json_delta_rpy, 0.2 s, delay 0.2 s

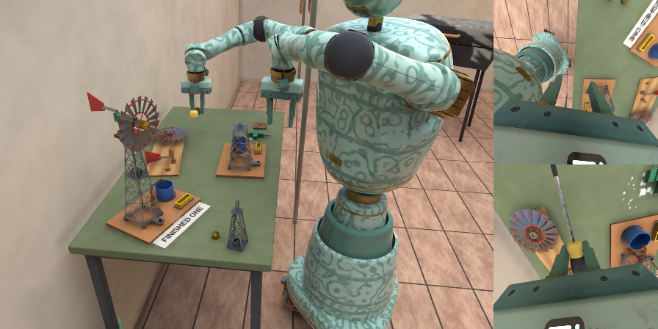R 389 -554 142, 5 6 -100, -84 55 -1, 26. L 326 -64 276, 1 1 -100, 71 -71 0, 50. Base. Camera 895 768 729, -42 -75 -51, -88 48 0

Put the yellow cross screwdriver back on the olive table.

{"right": {"position": {"x": -33.6, "y": -11.7, "z": -22.4}, "rotation": {"roll": -0.3, "pitch": 0.2, "yaw": 0.0}, "grip": 0.00}}
